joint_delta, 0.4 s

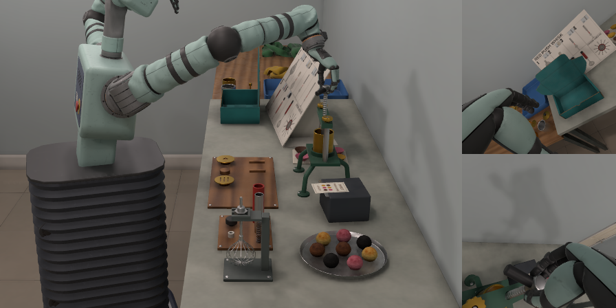R joints 127 58 -108 65 -134 120 -126, 620 -341 285, -2 -1 -100, 31 -95 0, 18, tips 10 24 104, 19 53 105, 3 56 105. L joints -29 99 98 112 160 -137 84, 294 399 390, 0 0 -100, -100 0 0, 81, tips 13 10 103, 18 -89 104, 3 -90 105. Torso joints 208. Base. Camera -130 -1968 827, 25 89 -39, 96 -28 -1

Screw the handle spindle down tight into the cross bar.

R500500500501500500500512t502494500i499508501m500505500 B500500500
